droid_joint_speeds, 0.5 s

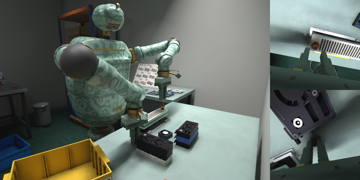R joints 103 37 -125 127 -130 74 -84, 355 -159 814, 0 0 -100, -39 -92 0, 12. L joints 120 37 -116 130 117 -82 104, 368 135 938, 0 -1 -100, -15 -99 1, 28. Torso joints 287. Base. Camera 671 -682 1179, -50 84 -22, 86 51 -1

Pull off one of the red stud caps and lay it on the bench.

[0.03, 0.01, 0.01, 0.03, 0.02, 0.02, -0.01, 0.75, 0.00, 0.00, 0.00, 0.00, 0.00, 0.00, 0.00, 0.75, 0.000, 0.000, 0.000, 0.000]
